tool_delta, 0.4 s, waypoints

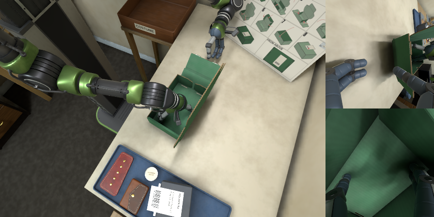R 0 690 241, 0 100 -2, -98 0 -21, 126, tips 0 -75 145, 12 74 147, -12 74 147. L 177 636 498, -18 70 -69, -58 -64 -50, 53, tips 0 36 133, 12 -34 134, -12 -34 134. Base. Camera 706, -8 93 37, 100 9 0

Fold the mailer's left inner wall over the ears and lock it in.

R497501513502500500490t500501500i500494502m500476506 L498535535493500499501t500500500i500500500m500500500 B500500500
